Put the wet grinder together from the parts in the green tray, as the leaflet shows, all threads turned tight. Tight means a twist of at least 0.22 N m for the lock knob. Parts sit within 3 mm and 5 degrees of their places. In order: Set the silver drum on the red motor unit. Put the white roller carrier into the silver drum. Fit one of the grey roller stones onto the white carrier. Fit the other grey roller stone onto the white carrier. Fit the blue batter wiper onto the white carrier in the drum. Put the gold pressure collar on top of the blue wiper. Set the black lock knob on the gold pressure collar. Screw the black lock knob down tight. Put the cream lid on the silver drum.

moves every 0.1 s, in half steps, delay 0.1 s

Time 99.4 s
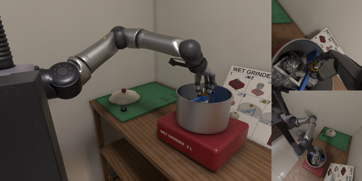C522 R560573420502600498583500556026t512520604i518559605m503559605r489553602e480520445

Rt501511498i500494499
hold
R496498501
Rt501509498i499495499
Rt500507498
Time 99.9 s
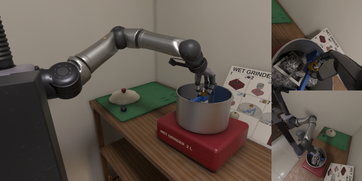C522 R559573420502600498583500556026t512521605i518559605m503559605r489553602e480520445

Rt500506499i499496500
Rt500505499i500497500m501497499
Rt500507499i500496499
Rt500505499i500497499
Rt500502500i500499500m500499500
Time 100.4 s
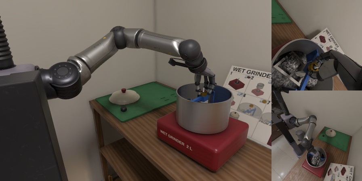C522 R559573420502600498583500556027t512520605i518558605m504559605r489553602e479520446

Rt500499500i500501500m499501500r500501500
Rt500498500i500503500m499502500r500503500
Rt500497500i500504500m500504500r500504500
Rt500496500i500505500m500505500r500505500
Rt500489500i500511500m500511500r500513500
Rt500489500i500510500r500512500
Rr500512500
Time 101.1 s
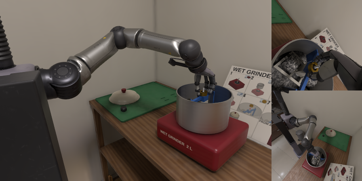C522 R559573420502600498583500556036t512516605i518563605m503564606r489558603e479520446

Rm501503500r500508499
Rt501499500
hold
R496494501
R493472505500498500500
